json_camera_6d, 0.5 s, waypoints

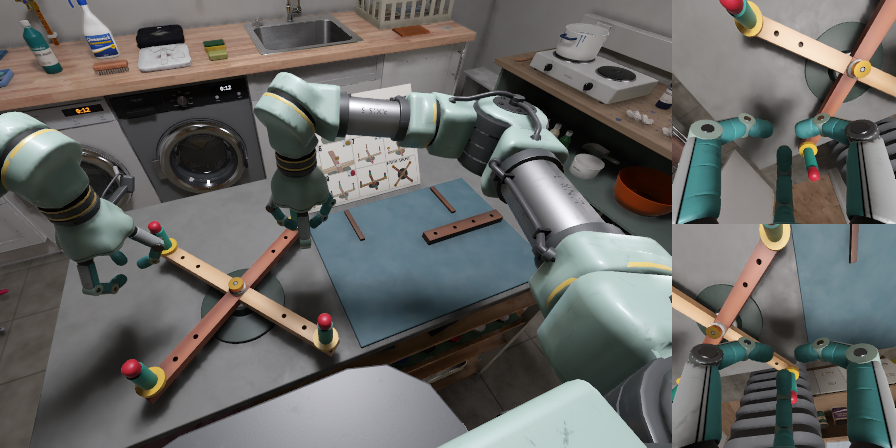R -59 15 595, 0 69 73, 93 27 -25, 27, tips 0 -22 132, 18 11 132, -19 11 133. L -344 77 539, -2 64 77, 93 -26 24, 28, tips 0 22 132, 19 -11 133, -19 -11 133. Base. Head -21 47. Camera 638, 0 -68 -73
{"right": {"position": [-0.059, 0.015, 0.595], "rotation": [0.365, -0.678, 0.638, 0.931, 0.266, -0.250], "gripper": 0.027, "thumb": [0.000, -0.022, 0.132], "index": [0.018, 0.011, 0.132], "middle": [-0.019, 0.011, 0.133]}, "left": {"position": [-0.344, 0.077, 0.539], "rotation": [-0.358, -0.725, 0.588, 0.934, -0.263, 0.243], "gripper": 0.028, "thumb": [0.000, 0.022, 0.132], "index": [0.019, -0.011, 0.133], "middle": [-0.019, -0.011, 0.133]}, "base": [0.000, 0.000, 0.000], "head": [-0.368, 0.819]}

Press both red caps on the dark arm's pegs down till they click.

{"right": {"position": [-0.092, -0.070, 0.691], "rotation": [0.353, -0.685, 0.637, 0.936, 0.258, -0.241], "gripper": 0.027, "thumb": [0.000, -0.021, 0.132], "index": [0.018, 0.011, 0.132], "middle": [-0.019, 0.011, 0.133]}, "left": {"position": [-0.310, 0.179, 0.462], "rotation": [-0.374, -0.683, 0.627, 0.928, -0.276, 0.252], "gripper": 0.027, "thumb": [0.000, 0.021, 0.132], "index": [0.019, -0.011, 0.133], "middle": [-0.019, -0.011, 0.133]}, "base": [0.000, 0.000, 0.000], "head": [-0.369, 0.820]}
